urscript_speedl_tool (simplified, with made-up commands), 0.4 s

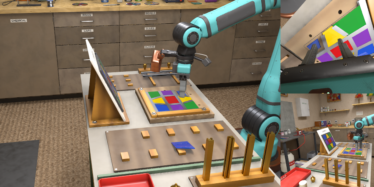R 175 540 1230, 0 100 1, -20 1 -98, 59. Camera 571, 1 41 91, 100 -1 0

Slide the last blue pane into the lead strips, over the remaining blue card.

speedl(in_tool([0.033, 0.233, -0.037, -0.02, 0.00, 0.83]), a=5)
rq_move(111)
